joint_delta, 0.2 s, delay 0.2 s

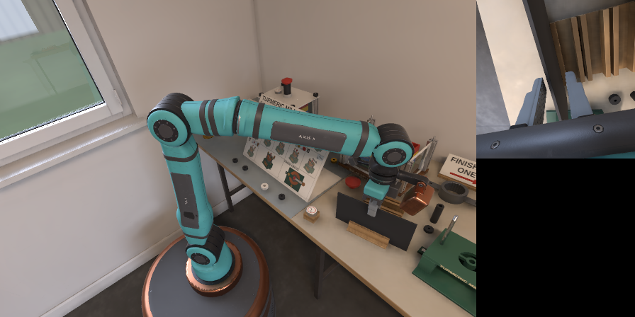R joints 44 0 103 0 77 29, 490 -415 126, 0 0 -100, 96 29 0, 26. Base. Camera -32 -697 754, 33 73 -60, 85 -51 -15

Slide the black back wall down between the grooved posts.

R500500500500500500497 B500500500
